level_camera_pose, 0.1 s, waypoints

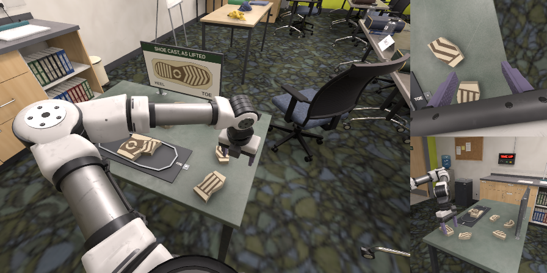R 108 489 407, 10 97 20, 89 0 -45, 78. Base. Head -9 44. Camera 578, 0 69 72, 100 0 0
R527622352510597520589500455078 B500500500 E500500

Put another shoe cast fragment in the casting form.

R523622349510598516585500447078 E498500
